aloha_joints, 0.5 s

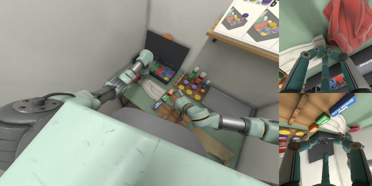R joints 63 42 -110 128 16 -68 57, 447 -74 949, 63 44 -64, -3 84 55, 50, tips 0 -33 147, 28 17 147, -28 17 146. L joints 43 6 -22 61 56 -123 -53, 591 201 863, 4 10 -99, 35 93 11, 2, tips 0 4 146, 10 -5 146, -9 -6 145. Torso joints 508. Base. Head 22 60. Camera 88 24 1525, 46 19 -87, 38 -93 0
[0.742, 0.111, -0.386, 1.067, 0.972, -2.140, -0.925, 0.01, 0.000, 0.004, 0.146, 0.010, -0.005, 0.146, -0.009, -0.006, 0.145, 1.105, 0.735, -1.922, 2.234, 0.278, -1.186, 0.991, 0.35, 0.000, -0.033, 0.147, 0.028, 0.017, 0.147, -0.028, 0.017, 0.146, 0.508, 0.000, 0.000, 0.000, 0.384, 1.047]

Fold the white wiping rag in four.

[0.659, 0.140, -0.314, 1.284, 1.046, -2.172, -0.883, 0.22, 0.000, -0.022, 0.127, -0.023, 0.013, 0.119, 0.021, 0.012, 0.120, 1.105, 0.735, -1.922, 2.235, 0.278, -1.188, 0.992, 0.35, 0.000, -0.033, 0.147, 0.028, 0.017, 0.147, -0.028, 0.017, 0.146, 0.508, 0.000, 0.000, 0.000, 0.384, 1.047]
